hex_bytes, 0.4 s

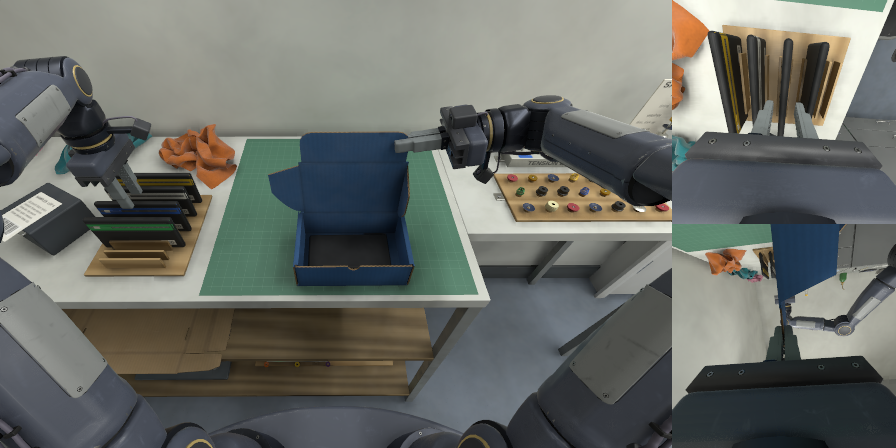R 111 321 458, -99 17 0, 0 0 -100, 2. L -406 442 458, 0 100 0, 0 0 -100, 30. Base. Head 0 49. Camera 1379, 0 75 66, 100 0 0

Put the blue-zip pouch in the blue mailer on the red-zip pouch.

800800800800800800FF180580693C800800800B97800800800800800
